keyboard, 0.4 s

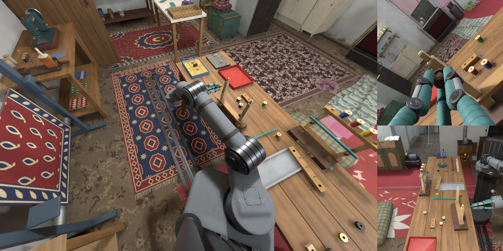R 182 595 648, 88 17 44, 43 11 -90, 18. Base. Camera 854, 0 86 52, 100 0 0

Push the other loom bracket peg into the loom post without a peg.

> d12 f69 w17 i4 l7 x8
